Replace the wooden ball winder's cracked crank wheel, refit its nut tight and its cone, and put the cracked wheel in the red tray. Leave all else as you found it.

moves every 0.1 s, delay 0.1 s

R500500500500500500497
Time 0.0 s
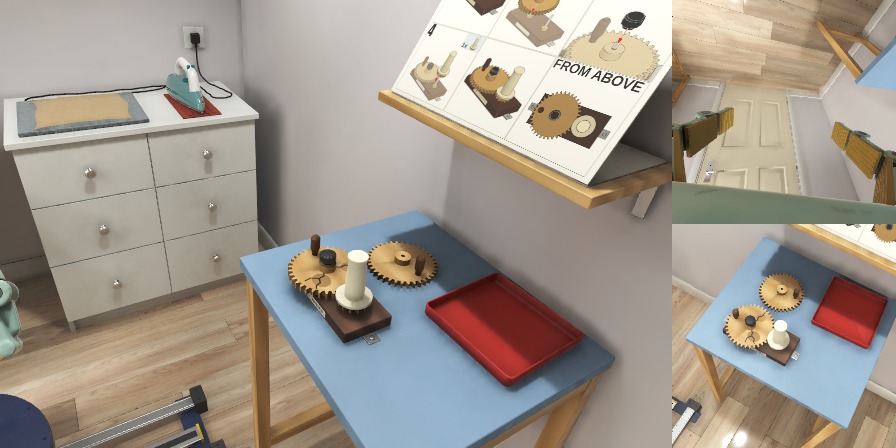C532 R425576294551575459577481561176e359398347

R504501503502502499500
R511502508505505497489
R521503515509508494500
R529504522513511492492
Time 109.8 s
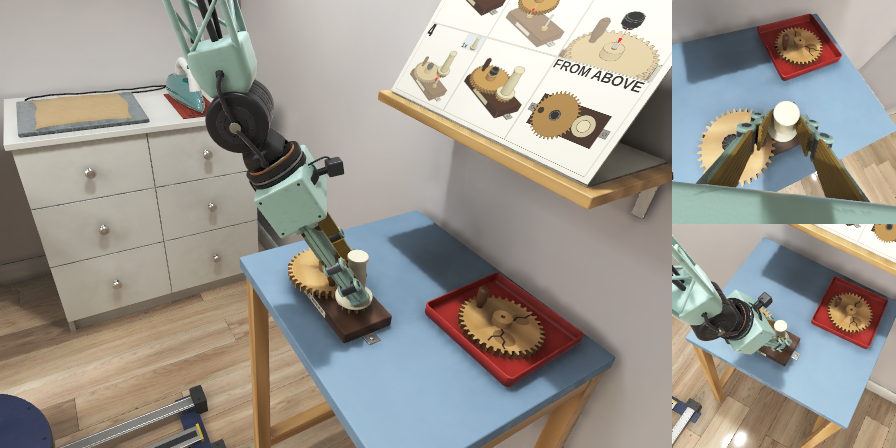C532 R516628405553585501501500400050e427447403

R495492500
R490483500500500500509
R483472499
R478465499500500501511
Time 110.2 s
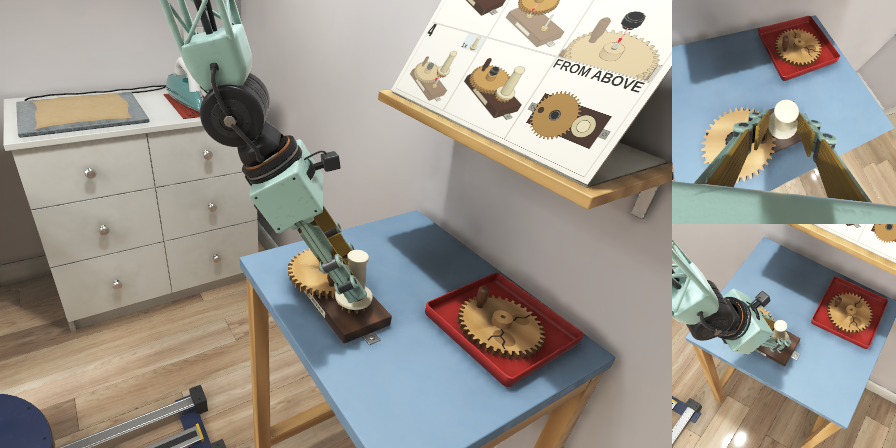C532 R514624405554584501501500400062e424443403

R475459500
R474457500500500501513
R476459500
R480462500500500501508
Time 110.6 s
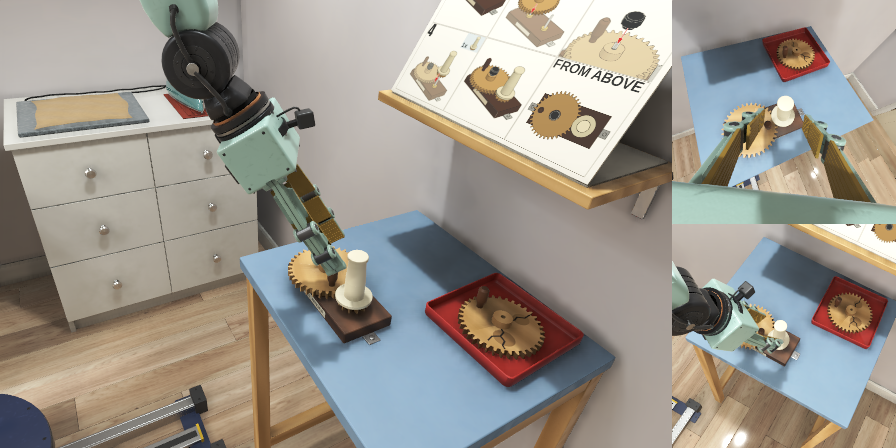C532 R503607405554584501501500400082e412427403

R485471500
R491481499
R496491499
R499497500
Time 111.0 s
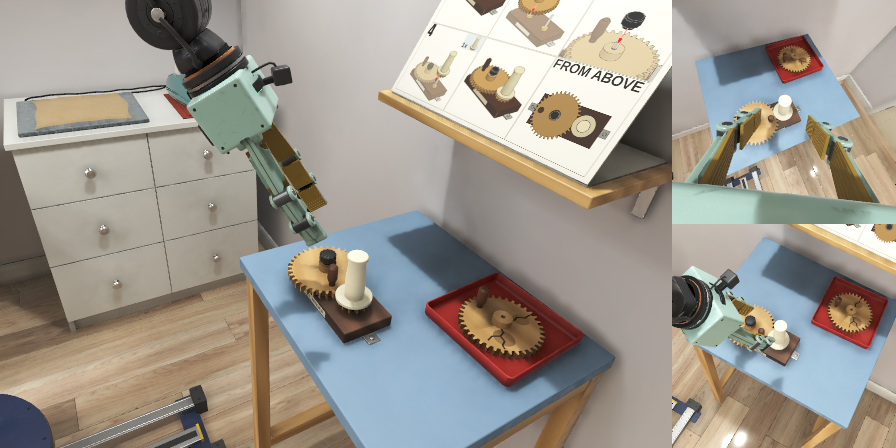C532 R497594405554584501501500400090e401416402

hold
hold
hold
hold
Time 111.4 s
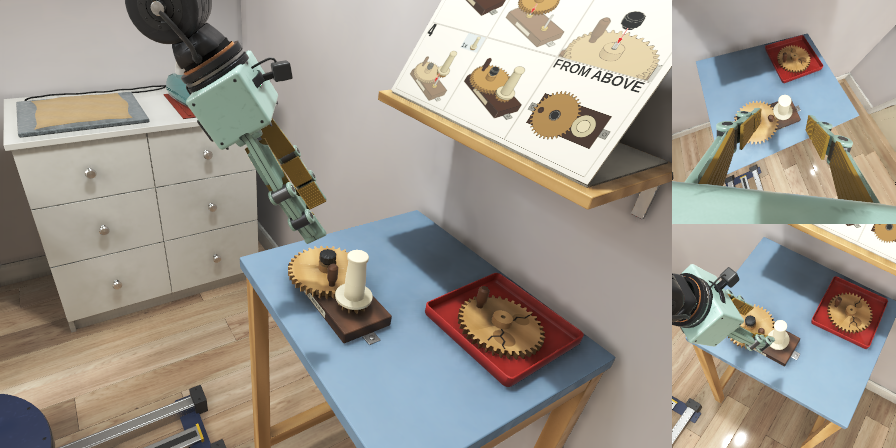C532 R496593405553585501501500400090e400415402

hold
hold
hold
hold
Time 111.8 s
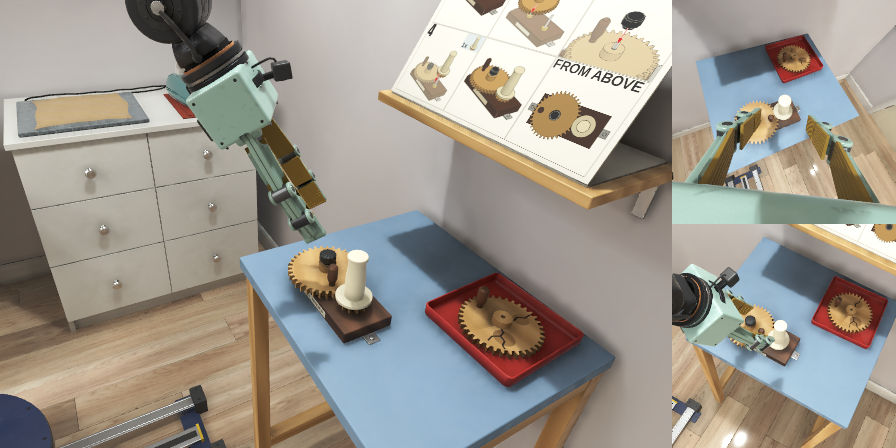C532 R496593405553585501501500400090e400415402

hold
hold
hold
hold
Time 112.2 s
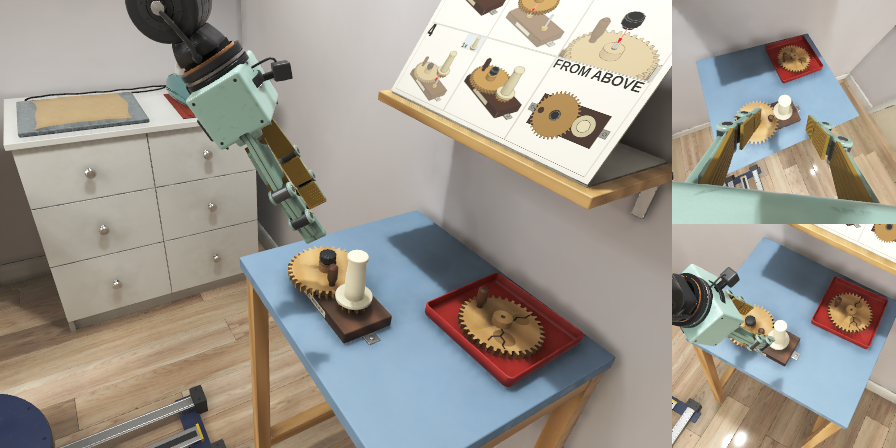C532 R496593405553585501501500400090e400415402

done
